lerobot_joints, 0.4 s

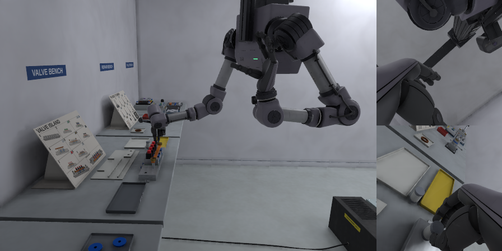R joints 12 7 68 -28 -93 110, 423 -437 73, 0 0 -100, -35 -94 0, 17, tips 13 31 124, 22 63 125, 5 62 125, -11 40 62, -27 37 56. L joints -40 11 137 7 69 5, 244 278 573, 76 -17 62, 61 -13 -78, 96, tips 15 12 123, 26 -105 124, 5 -106 125, -16 -106 122, -40 -102 103. Torso joints 668. Base. Camera 659 1066 545, -27 -93 -24, -96 27 1
{"right_j1.pos": 12.3, "right_j2.pos": 7.0, "right_j3.pos": 68.1, "right_j4.pos": -28.2, "right_j5.pos": -92.8, "right_j6.pos": 110.0, "right_grip.pos": 17, "right_thumb_x.pos": 13.3, "right_thumb_y.pos": 30.8, "right_thumb_z.pos": 124.1, "right_index_x.pos": 21.9, "right_index_y.pos": 63.2, "right_index_z.pos": 125.0, "right_middle_x.pos": 5.0, "right_middle_y.pos": 61.8, "right_middle_z.pos": 124.6, "right_ring_x.pos": -11.4, "right_ring_y.pos": 40.1, "right_ring_z.pos": 62.4, "right_little_x.pos": -27.1, "right_little_y.pos": 37.4, "right_little_z.pos": 56.4, "left_j1.pos": -40.1, "left_j2.pos": 11.4, "left_j3.pos": 137.4, "left_j4.pos": 7.4, "left_j5.pos": 68.8, "left_j6.pos": 4.6, "left_grip.pos": 100, "left_thumb_x.pos": 15.0, "left_thumb_y.pos": 12.0, "left_thumb_z.pos": 123.1, "left_index_x.pos": 25.9, "left_index_y.pos": -105.5, "left_index_z.pos": 124.4, "left_middle_x.pos": 5.0, "left_middle_y.pos": -106.2, "left_middle_z.pos": 125.3, "left_ring_x.pos": -16.1, "left_ring_y.pos": -106.3, "left_ring_z.pos": 121.7, "left_little_x.pos": -39.7, "left_little_y.pos": -102.1, "left_little_z.pos": 103.2, "t1.pos": 668.2, "forward.pos": 0.0, "left.pos": 0.0, "turn_left.pos": 0.0}

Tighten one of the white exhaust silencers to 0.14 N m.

{"right_j1.pos": 19.9, "right_j2.pos": 7.9, "right_j3.pos": 58.2, "right_j4.pos": -21.0, "right_j5.pos": -102.3, "right_j6.pos": 128.7, "right_grip.pos": 1, "right_thumb_x.pos": 19.0, "right_thumb_y.pos": 59.6, "right_thumb_z.pos": 113.2, "right_index_x.pos": 20.9, "right_index_y.pos": 49.6, "right_index_z.pos": 120.2, "right_middle_x.pos": 5.0, "right_middle_y.pos": 50.2, "right_middle_z.pos": 119.2, "right_ring_x.pos": -11.4, "right_ring_y.pos": 40.2, "right_ring_z.pos": 58.8, "right_little_x.pos": -27.1, "right_little_y.pos": 37.9, "right_little_z.pos": 53.5, "left_j1.pos": -40.3, "left_j2.pos": 11.4, "left_j3.pos": 137.5, "left_j4.pos": 7.4, "left_j5.pos": 68.9, "left_j6.pos": 4.5, "left_grip.pos": 100, "left_thumb_x.pos": 15.0, "left_thumb_y.pos": 11.9, "left_thumb_z.pos": 123.1, "left_index_x.pos": 25.9, "left_index_y.pos": -105.4, "left_index_z.pos": 124.4, "left_middle_x.pos": 5.0, "left_middle_y.pos": -106.2, "left_middle_z.pos": 125.3, "left_ring_x.pos": -16.1, "left_ring_y.pos": -106.3, "left_ring_z.pos": 121.7, "left_little_x.pos": -39.7, "left_little_y.pos": -102.0, "left_little_z.pos": 103.2, "t1.pos": 668.2, "forward.pos": 0.0, "left.pos": 0.0, "turn_left.pos": 0.0}
